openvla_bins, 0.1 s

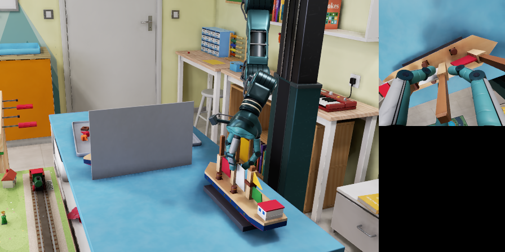R 138 109 1181, -16 94 31, 51 -19 84, 31, tips 0 -23 152, 20 12 152, -21 12 152. Base. Camera 624, 3 -94 -34

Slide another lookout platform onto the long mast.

128 124 127 128 128 128 55 128 128 128 129 128 129 128 128 128 128 128 128
